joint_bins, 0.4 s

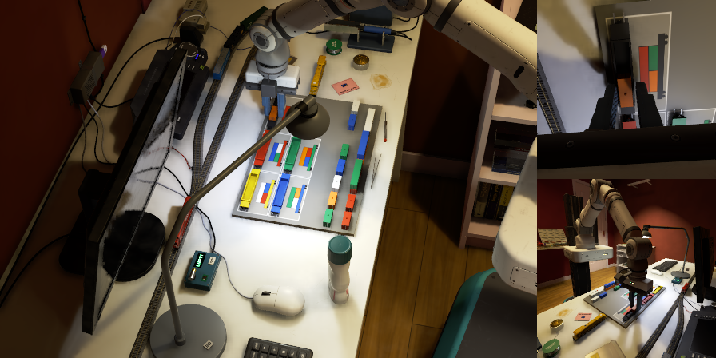R joints 6 63 70 1 48 71, 726 -71 35, 0 1 -100, -98 -21 0, 21. Torso joints 417. Base. Camera 68 1209 1421, 31 -59 -75, -90 -43 -4

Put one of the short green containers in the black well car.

128 125 128 128 131 128 48 128 128 128 128
